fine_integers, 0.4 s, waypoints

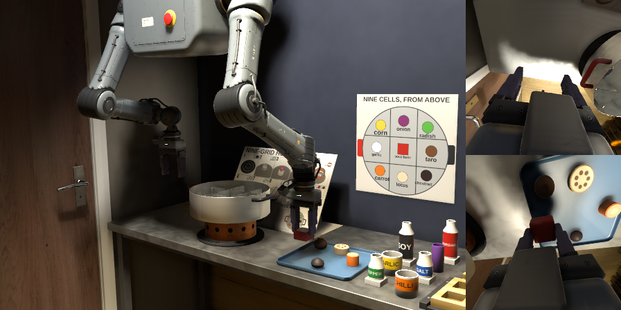R 188 -303 83, 0 0 -100, 4 -100 0, 46. L 184 264 197, 0 0 -100, -1 -100 0, 80. Base. Camera -1078 -1147 540, 74 66 -15, 66 -75 -3
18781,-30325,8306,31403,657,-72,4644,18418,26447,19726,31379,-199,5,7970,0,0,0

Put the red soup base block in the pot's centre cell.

18880,-20531,21111,31406,387,-10,4093,18426,26488,19742,31386,-199,8,7970,-3,1,0
